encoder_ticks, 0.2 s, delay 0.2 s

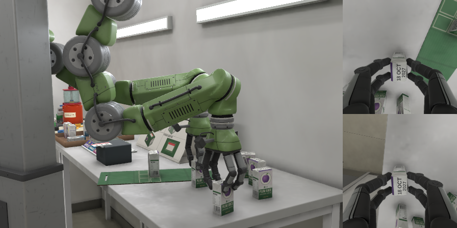R joints 59 -29 32 110 121 146 -13, 214 -422 76, 0 -1 -100, 25 97 -1, 29, tips 18 -23 147, 18 22 146, -18 25 146, -18 -24 146. L joints -57 30 17 51 139 120 73, 372 -256 75, 0 0 -100, 55 84 0, 31, tips 18 20 147, 18 -27 147, -18 -26 147, -18 26 146. Torso joints 823. Base. Camera -651 -881 387, 81 58 -13, 58 -82 -2
2720,1715,2410,3295,3428,3709,1895,29,18,-23,147,18,22,146,-18,25,146,-18,-24,146,1396,2387,2237,2628,3628,3416,2881,31,18,20,147,18,-27,147,-18,-26,147,-18,26,146,823,0,0,2048

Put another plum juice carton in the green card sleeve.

2721,1711,2418,3296,3422,3717,1888,14,18,-18,145,18,14,144,-18,19,145,-18,-16,145,1395,2386,2241,2630,3625,3422,2878,13,18,14,145,18,-17,145,-18,-18,144,-18,18,145,823,0,0,2048
